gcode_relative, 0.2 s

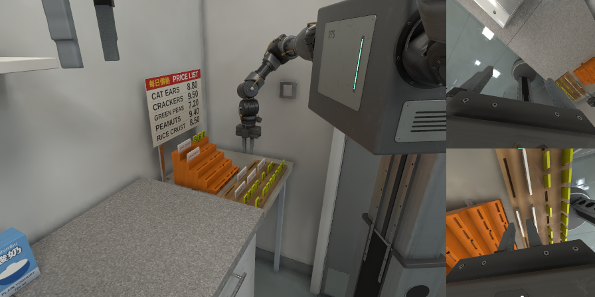R 261 -563 948, 0 0 -100, -87 49 0, 24. L 563 220 1423, 0 0 -100, 0 -100 0, 110. Base. Camera 405 584 1435, -2 -92 -38, -100 3 -2

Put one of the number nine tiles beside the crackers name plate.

T1 G91 G1 X-42.5 Y-3.9 Z-18.6
